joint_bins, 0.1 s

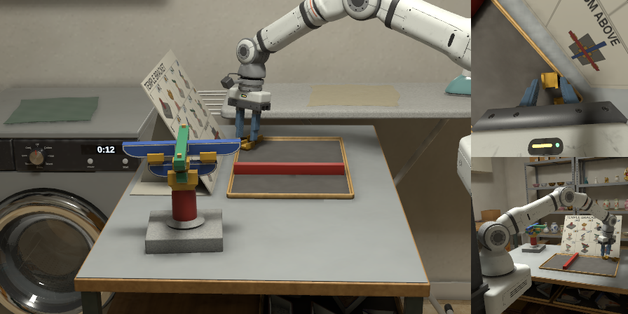R joints 34 64 57 9 59 88, 670 -374 47, 8 11 -99, 80 -59 0, 40. Torso joints 557. Base. Camera 534 1645 648, 8 -95 -31, -100 -8 -2

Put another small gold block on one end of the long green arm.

128 129 128 128 127 128 92 128 128 128 128
